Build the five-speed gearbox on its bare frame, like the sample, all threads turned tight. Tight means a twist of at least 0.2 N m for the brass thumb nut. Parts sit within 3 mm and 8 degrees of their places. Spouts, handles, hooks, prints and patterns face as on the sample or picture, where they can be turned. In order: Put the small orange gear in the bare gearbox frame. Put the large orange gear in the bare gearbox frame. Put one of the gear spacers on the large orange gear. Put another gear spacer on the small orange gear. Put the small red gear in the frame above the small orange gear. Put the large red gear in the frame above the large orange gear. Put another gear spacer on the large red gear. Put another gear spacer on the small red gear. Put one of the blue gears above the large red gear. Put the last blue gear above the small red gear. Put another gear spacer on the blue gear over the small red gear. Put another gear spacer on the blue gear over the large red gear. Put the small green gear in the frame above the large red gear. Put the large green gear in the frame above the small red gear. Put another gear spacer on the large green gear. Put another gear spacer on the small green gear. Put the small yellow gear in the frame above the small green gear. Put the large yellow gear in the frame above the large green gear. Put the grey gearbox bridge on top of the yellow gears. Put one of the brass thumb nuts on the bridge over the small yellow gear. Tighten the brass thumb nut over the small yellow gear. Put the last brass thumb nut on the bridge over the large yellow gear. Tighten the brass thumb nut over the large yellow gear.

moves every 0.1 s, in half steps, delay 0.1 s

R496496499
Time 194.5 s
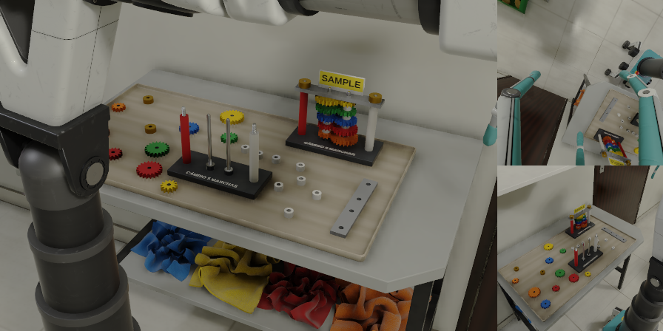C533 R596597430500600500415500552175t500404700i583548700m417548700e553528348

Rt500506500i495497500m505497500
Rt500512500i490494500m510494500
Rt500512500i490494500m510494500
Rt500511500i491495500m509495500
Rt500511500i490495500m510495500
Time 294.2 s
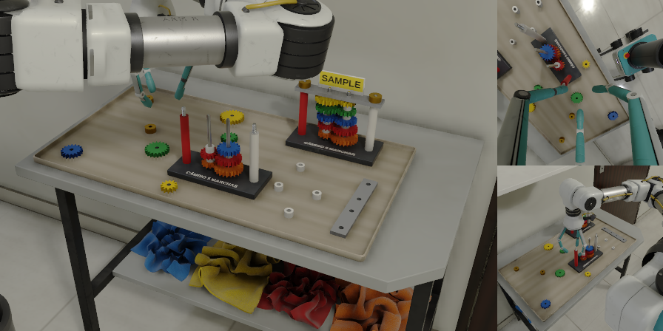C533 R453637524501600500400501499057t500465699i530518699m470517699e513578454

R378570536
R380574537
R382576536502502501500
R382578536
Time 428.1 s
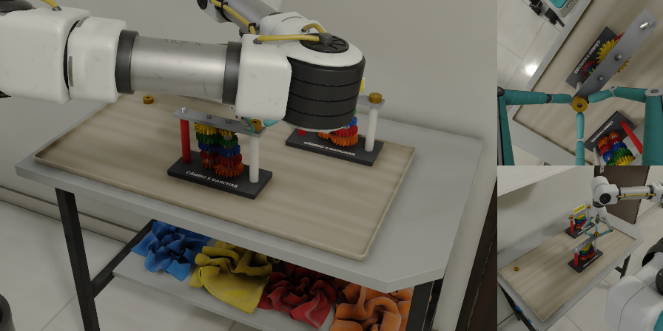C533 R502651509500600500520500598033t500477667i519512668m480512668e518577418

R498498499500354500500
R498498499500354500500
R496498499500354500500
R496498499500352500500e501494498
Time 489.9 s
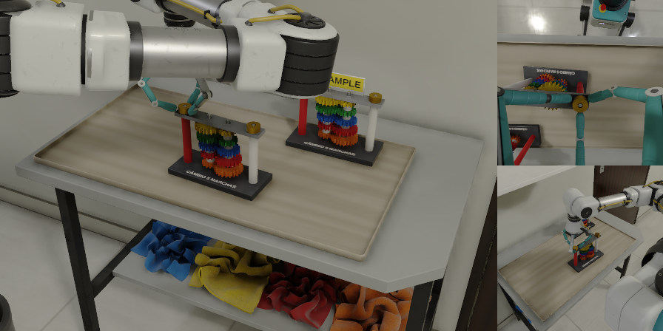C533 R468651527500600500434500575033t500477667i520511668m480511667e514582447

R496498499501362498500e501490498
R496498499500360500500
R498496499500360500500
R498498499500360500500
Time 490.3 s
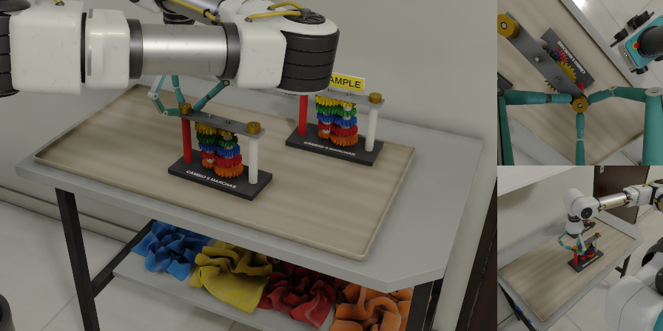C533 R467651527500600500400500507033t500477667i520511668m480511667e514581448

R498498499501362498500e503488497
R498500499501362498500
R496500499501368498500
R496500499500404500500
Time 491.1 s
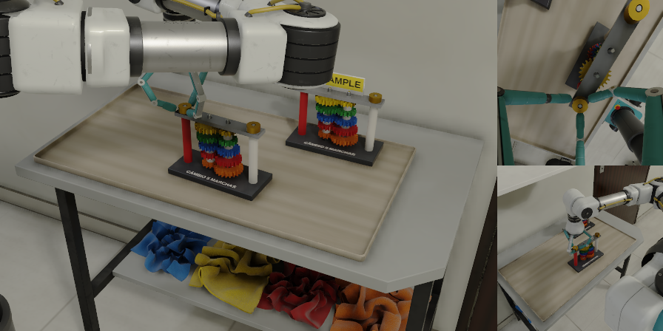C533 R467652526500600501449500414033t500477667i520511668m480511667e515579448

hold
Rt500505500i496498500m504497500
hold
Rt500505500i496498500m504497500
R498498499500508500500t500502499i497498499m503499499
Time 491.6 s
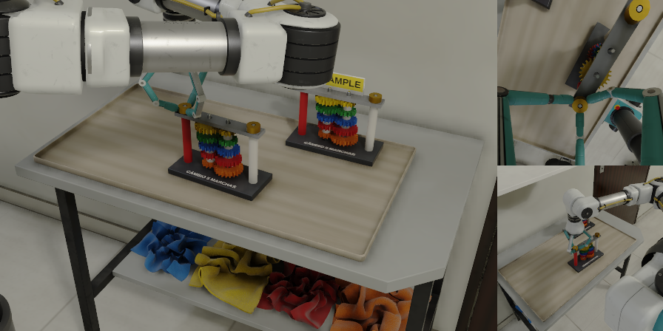C533 R467652526500600501449500414025t500481667i517510668m484509668e515579448

R498498499500542500500t500509494i489494493m511494493
R498498499500580500500t500516490i481489488m519489488
R498498499500610500500t500516489i480489487m519488487e498504499
R498496499500626500500t500515491i481489488m518489488
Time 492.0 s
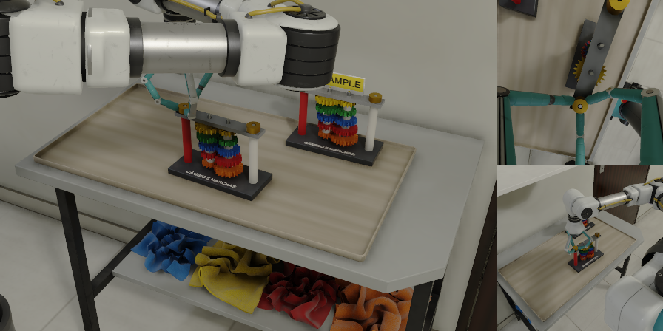C533 R467652527500600500429500430021t500484666i515509666m485508666e515579448

R498496499500630500500t500514492i483489489m518490489
R497496501500632500500t500513493
R497496501500632500500
R498496499501632498500m518491489e501502498
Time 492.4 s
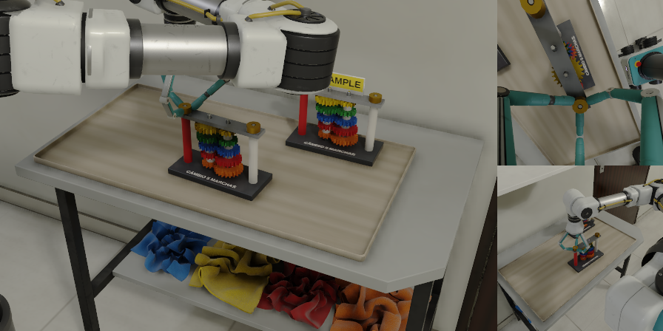C533 R467652527499600500400500495021t500484665i515509666m485508666e514580447

R498496499501632498500
R498496499498634499500
R498496499500634500500
R497496501500634500500
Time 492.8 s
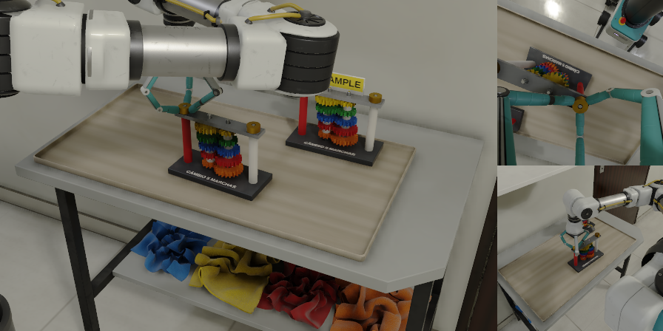C533 R468652527500600500423500564021t500484665i515509666m485508666e514581447

R498496499500632500500
R498496499500630500500e499506497
R498494499500620500500
R496494499500608500500
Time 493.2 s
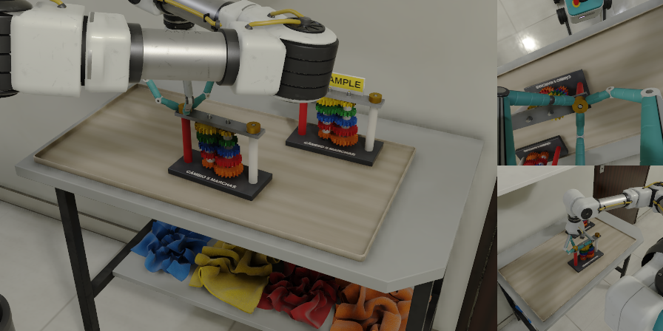C533 R468652527500600501487499599021t500484665i515508666m486509666e514583447

R496496501500600500500
R496496501500596500500
R496496501498594499500t500513494i481492489m516488490
R497496501498590499500e500502500
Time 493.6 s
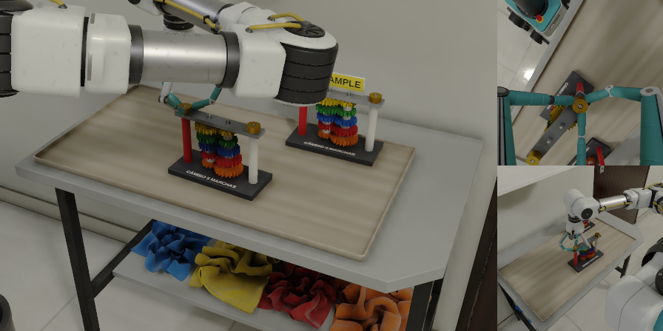C533 R468652526500600501542499591022t500484665i517506666m487512666e514585447

R498496499498574499500i480496489m514485489
R498496499500556500500t500512494i480498490m512484490
R498496499500542500500
R498496499500534500500t500511494i480500490m510482490
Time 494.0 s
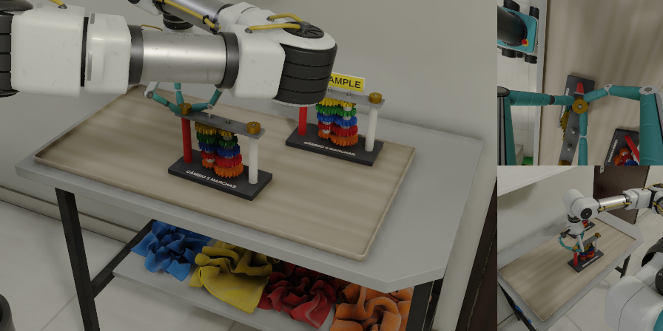C533 R467652527500600500574500567022t500483666i517504666m488514666e514585448

R498496499500532500500i480501491m509482491
R498498499500492500500i480502491m509481491
R498498499500484500500
Ri480502491m509480491
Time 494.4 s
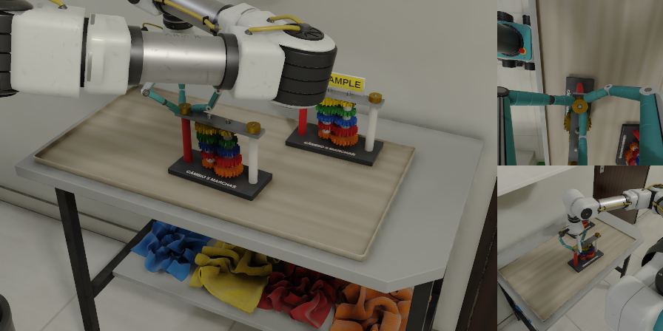C533 R467652527500600501579499561021t500483666i516505666m488513666e513586447

hold
hold
Rt500507497i489498495m508491495
R496496499t500501499i498499499m502498499
R496486499t500499500i501500500m500501500
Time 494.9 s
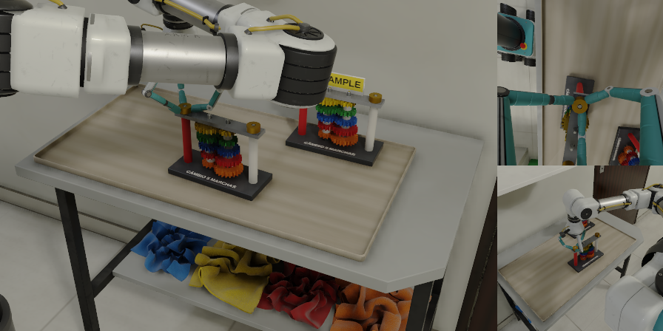C533 R468652527500600501576499565021t500483666i515507666m487512667e513585447

R498468499t500499500m499501500
R498438499t500498500i501501500m498500500
R498410499498500499500t500498500i502501500m497501500
R497390501t500492500i507505500m492502500
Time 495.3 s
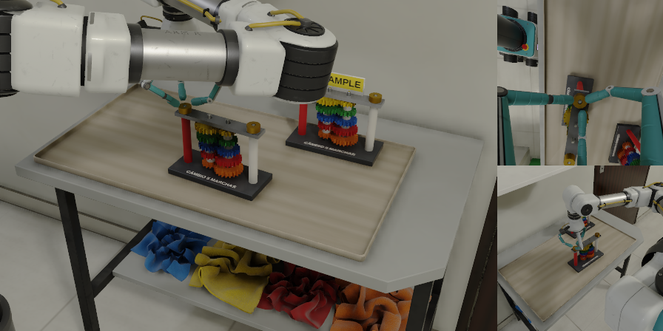C533 R468646527500600501577500564025t500481666i517507667m486513667e514584448

R496388501t500487509i511508506m488504506e505444510
R496406501t500484524i514510521m485506521
R496430499t500489527i507505525m492503525
R496460499t500495517m498500517
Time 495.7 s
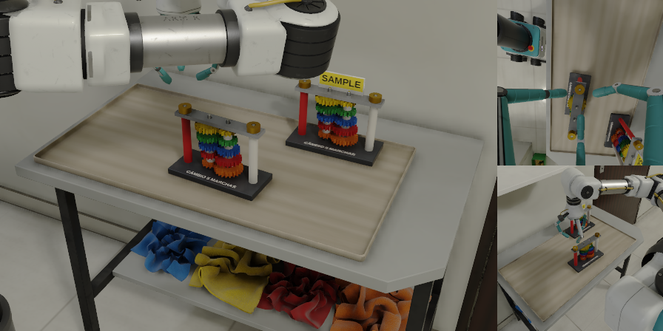C533 R468630527500600500576500564060t500463685i532517682m469519683e514575450

Rt500497507i503502510m496501510
Ri504503505
hold
hold
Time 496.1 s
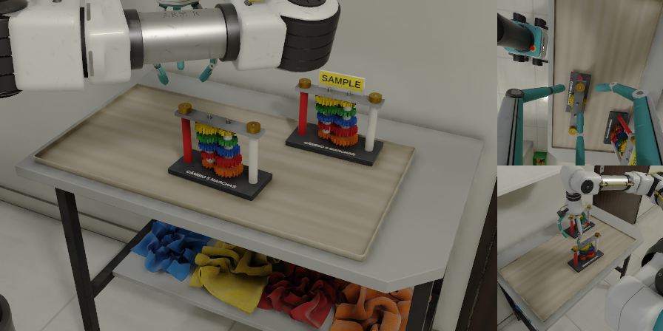C533 R468626527500600499576500564070t500459697i536520697m464521697e514573451

hold
hold
hold
hold
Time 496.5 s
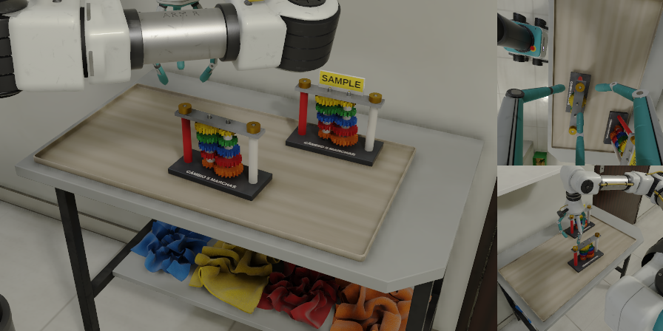C533 R467626527500600499576500564070t500459697i536521697m464521697e514573451

hold
hold
hold
hold
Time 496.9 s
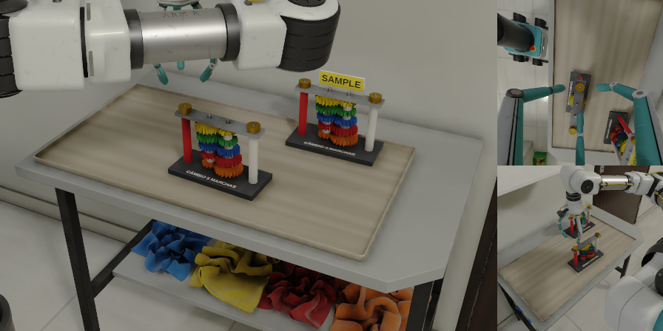C533 R467626527500600499576500564070t500459697i536521697m464521697e514573451

done
